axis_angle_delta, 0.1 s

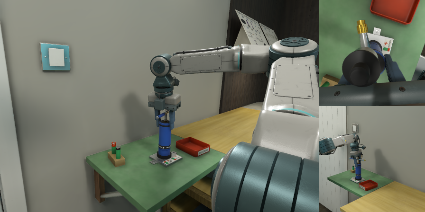R 518 -159 960, 10 -16 -98, -87 -50 -1, 45. Base. Camera -28 217 1174, 83 -52 -21, -53 -85 3

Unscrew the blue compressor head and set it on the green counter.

position: -0.1 0.1 0.4; rotation: 0.00 0.02 1.00 31.0; gripper: 3.6
base: 0.0 0.0 0.0
